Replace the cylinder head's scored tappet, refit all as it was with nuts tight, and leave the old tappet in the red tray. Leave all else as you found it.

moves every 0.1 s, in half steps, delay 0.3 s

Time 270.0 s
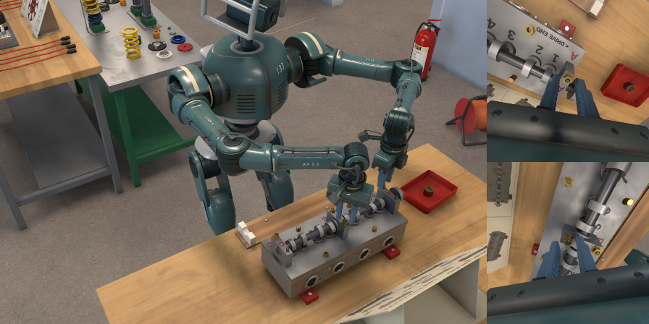C541 R564750479500600500409500542026e490699491 L598750513500600500566500576026e624700584

R485498482500418500500e487494494 L475500495500398500500e495492487
R483500483500414500500e486498492 L475500495500396500500
R482500481500412500500e486500492 L475500495500396500500
R485500482500412500500e487500494 L475500495500396500500
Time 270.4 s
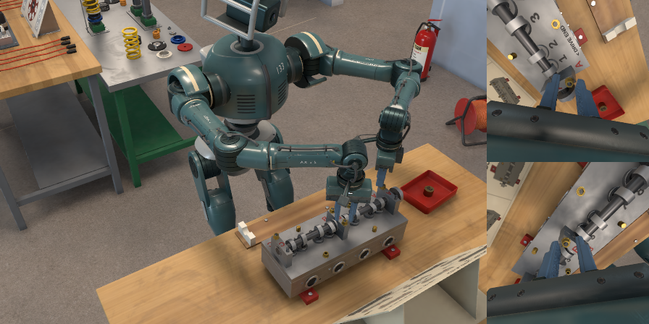C541 R562748476500600500400500498026e488697490 L594748512500600500509500600026e623699582

R484500480500410500500e487500494 L473500495500394500500
R484500480500412500500e487500494 L475500495500396500500
R485500482500414500500e492498495 L475502495500398500500
R485500482500412500500 L475502495500396500500
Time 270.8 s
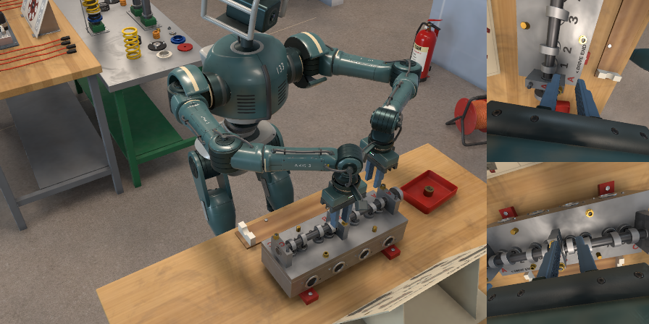C541 R558748472500600500423500437026e485697488 L588748511501600500436501577026e622698579

R484500480500412500500 L475500496501396502500
R484500480500412500500 L475498495501396502500
R485502482500412500500 L475502495500396500500
R485506482500414500500e490502495 L476504494500398500500e490494485
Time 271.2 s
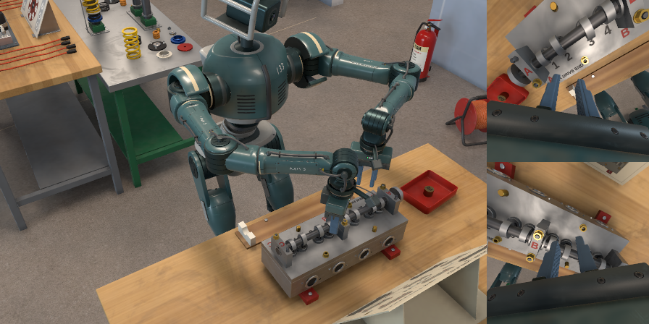C541 R555748468500600500477500403026e482698487 L582748510501600500401501511026e620698575

R485516482500416500500e490504495 L475508495500398500500
R486528484500424500500e490512495 L477518496500404500500
R491544488500450500500e492518496 L482540496500426500500
R496552495500478500500 L490554497500454500500
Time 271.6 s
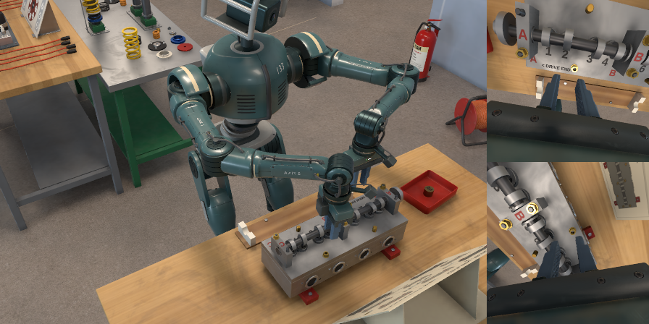C541 R551749464500600500540500408026e480698486 L577749509501600500421501439026e618697572

R499546498 L497552499500478500500
R500532500 L500542500
R500516500 L500524500
hold
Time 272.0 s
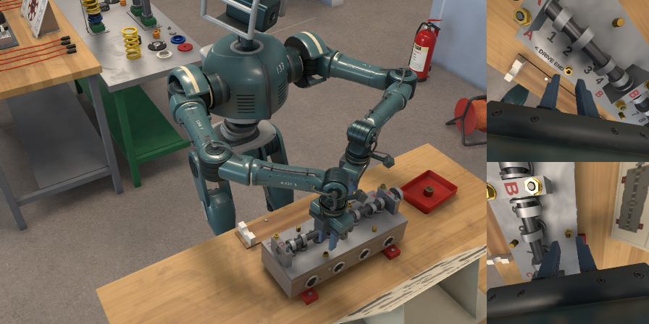C541 R550759462499600501561501421026e479703486 L574759509501600501450501413026e617702570

R500500500
hold
hold
hold
R500512500500496500500 L500512500500498500500
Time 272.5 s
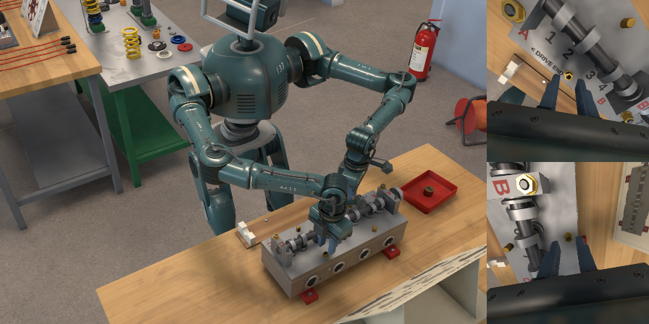C541 R550761462499600500560501420026e479704486 L574762509501600501450501413026e617704570

R502526499500492500500 L501524497
R501530497 L501530497
R499524498 L500526500
R500512500
L500504500
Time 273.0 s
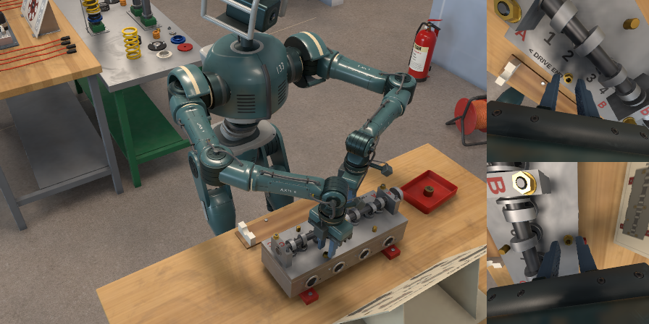C541 R550766462499600501563501423026e480706486 L574766508500600501451501413026e617706570

hold
R500500500500500500474 L500500500500500500474
hold
hold
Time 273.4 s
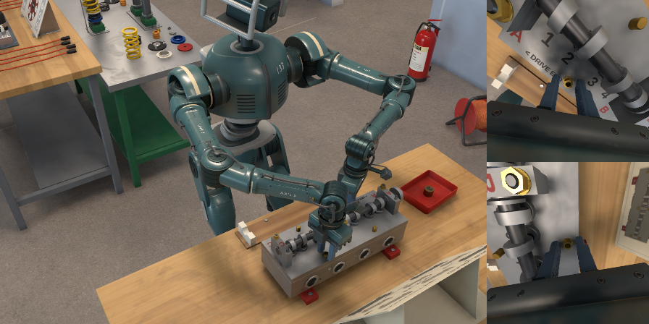C541 R550767462499600500563501423026e480707486 L574768509500600501451501413026e617707570

L500500500
hold
hold
R500482500 L500484500
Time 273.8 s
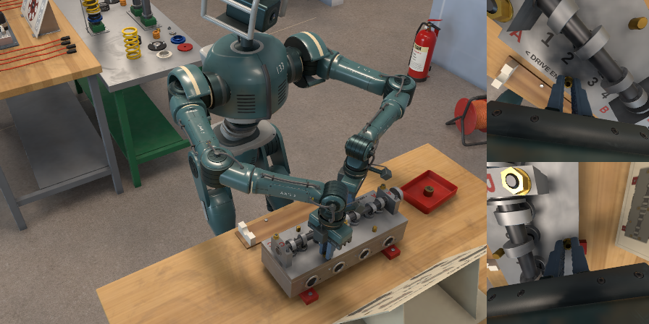C541 R550767462499600500563501423012e480707486 L574768509500600501451501413012e617707570

R500460500500494500500 L500462500500494500500
R500434500499466498500 L500436500500468500500
R498422501499436498500 L500422500500440500500
R487428499500416500500e488458496 L510428498500426500500e499480498
R472446493501406502500 L524444495500422500500
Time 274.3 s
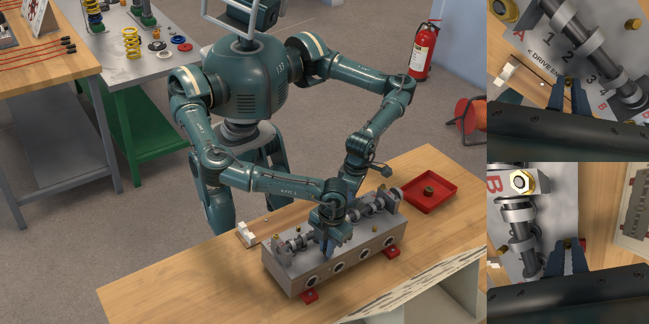C541 R550761462500600500567500426012e479704486 L574762509500600500455501411012e617703570

R455470489500400500500 L543468490500422500500e507468512
R441486486500394500500 L563484485500420500500
R430496483500394500500e431500485 L583494482500414500500
R429500481500394500500e434494488 L593498480500406500500
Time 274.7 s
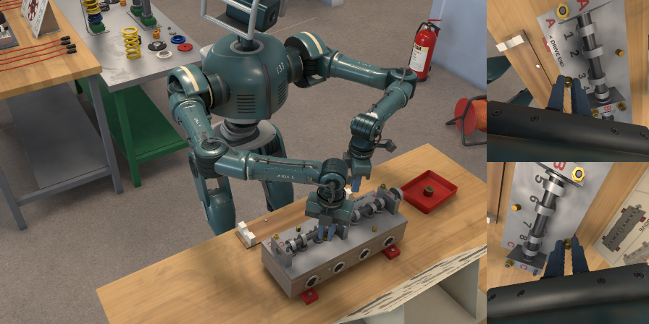C541 R546748461500600500598500480012e474698484 L578748508500600500508500400012e618698572

R432502483500394500500 L591502481499412498500
R437502485500402500500 L575504485499426498500
R455504489500432500500 L550504490499452498500
R475512495501462502500 L524510495499476498500
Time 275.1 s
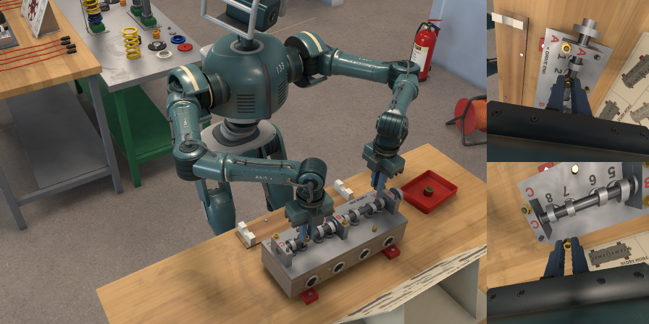C541 R532747458500600500583501556012e459698482 L596747504500600501568501427012e620697575

R490508497501484502500 L510508498500490500500
R497502499500496500500
hold
hold
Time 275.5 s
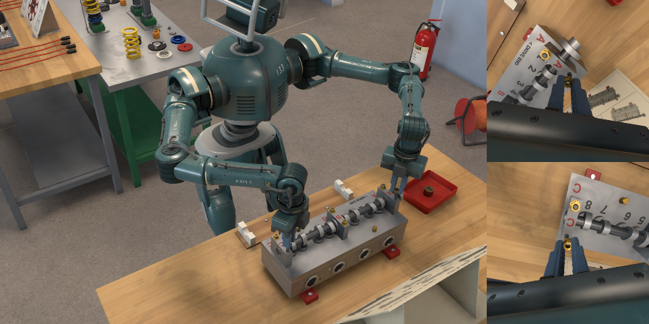C541 R523748456499600500551500586012e453699481 L605748502501600500587499451012e620698575

hold
R500510500 L499510498
R500520500 L499520498
R500524500 L500524500
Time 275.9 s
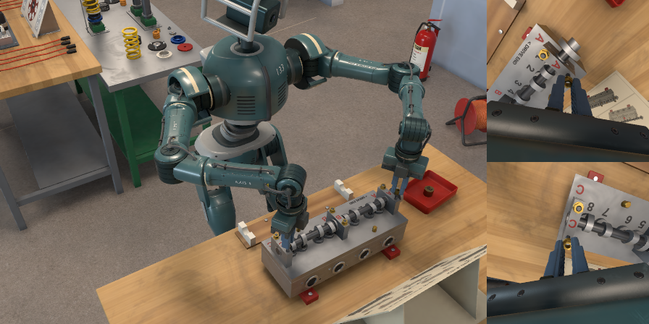C541 R523748456500600500550500586012e453699481 L605748502500600500587500452012e620698575

R500518500 L500518500
R500510500 L500512500
hold
hold
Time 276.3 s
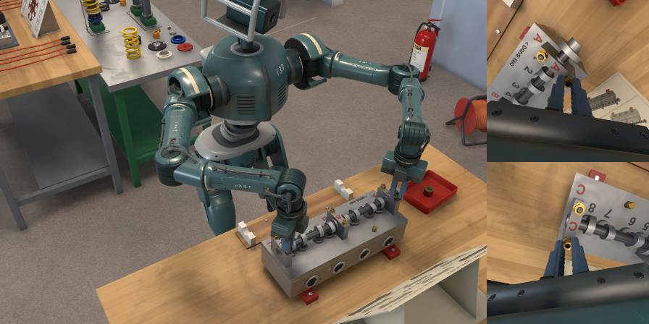C541 R523752455500600500551501586012e453701481 L605753502500600500587500451012e620700575

R500502500500546500500 L500502500500546500500
R500502500500592500500 L500502500500592500500
R500502500502608499500e500500500 L500502500500610500500e500500500
R500502500500610500500 L499502498498612501500
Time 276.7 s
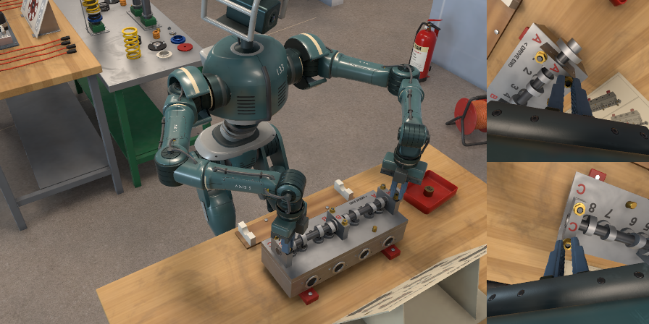C541 R523752455500600500562501579012e453701481 L605753502500600500580500440012e620700575

R500502500501612502500 L499502498498612501500
R500502500501612502500e503498501 L500502500500612500500e499498503
R500502500500610500500 L500502500500610500500
R500502500500612500500 L500500500500612500500
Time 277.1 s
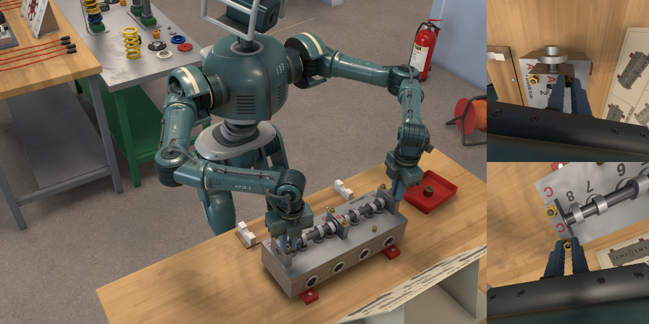C541 R523752456500600500600500508012e453702481 L605753502500600500510500401012e620701575

R500502500500614500500 L500500500500614500500e500498500
R500502500500612500500 L500500500500612500500
R500502500502612499500e500496500 L500500500500612500500e499500498
R500502500502610499500 L498500501500610500500
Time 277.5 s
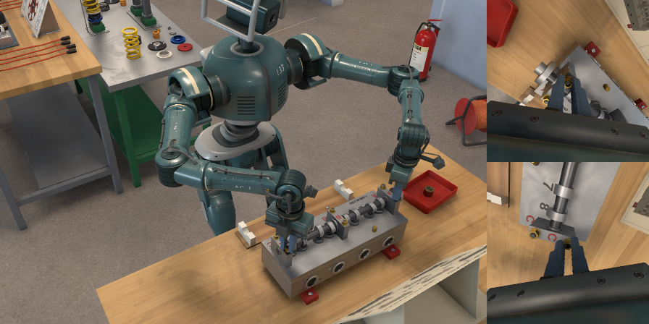C541 R523752456500600500580500440012e453701481 L605753502501600500442501419012e620701575

R500502500501612502500 L500500500500612500500
R500502500501612502500e504504499 L500500500500610500500e500496500
R500502500500614500500 L500500500500612500500
R500502500500612500500e499500498 L500500500500612500500
